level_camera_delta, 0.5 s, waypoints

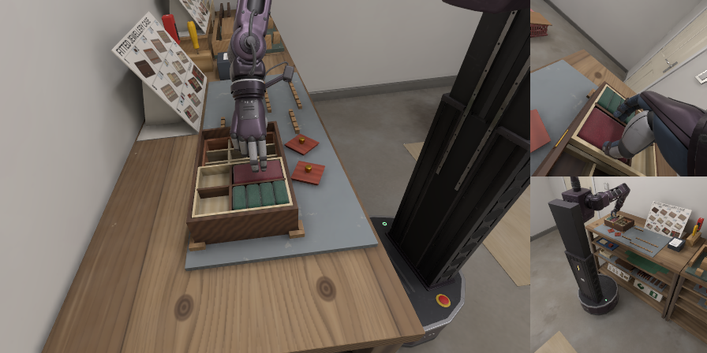R -36 341 426, 0 100 0, -1 0 -100, 42, tips 12 12 104, 20 66 105, 5 68 105, -8 34 55, -18 33 50. Base. Camera 1319, -5 68 73, 100 7 0

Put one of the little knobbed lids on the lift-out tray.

R548500525500558500485t500507500i500493500m500492500r500500500l500500500 B500500500
